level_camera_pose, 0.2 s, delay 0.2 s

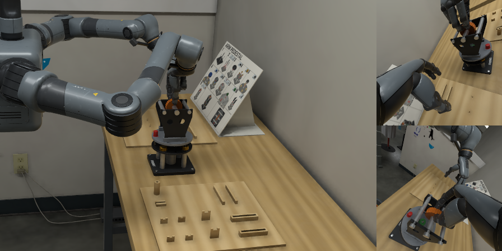R -7 622 1689, 0 100 1, -22 -1 98, 10, tips 16 33 123, 25 60 124, 6 60 124, -14 43 56. L -38 649 1909, -1 100 0, -90 -1 44, 75, tips 17 -1 123, 28 -92 125, 6 -92 124, -13 -40 67. Base. Camera 1723, 2 39 92, 100 -6 0
R498655672500600501478499598010t500500500i500500500m500500500r500500500 L491662727499600500410499544075t500500500i500500500m500500500r500500500 B500500500

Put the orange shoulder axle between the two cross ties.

R498656672500600501478499598000t502524491i499488496m500490495 L490662727499600500410499544076
